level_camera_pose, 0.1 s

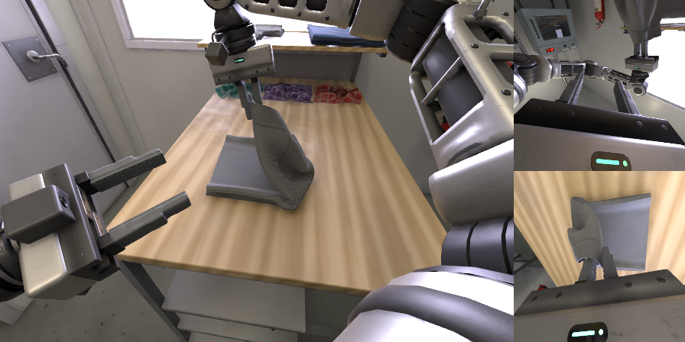R -5 197 427, 22 98 -2, -97 22 8, 12. L -102 162 177, 81 -10 58, -58 -29 76, 56. Base. Head -34 40. Camera 1191, 0 64 77, 100 0 0
R499549357522598498403522508012 L474541294581490558442471576056 B500500500 E500500

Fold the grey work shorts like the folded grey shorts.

R493552357525597499403525508008
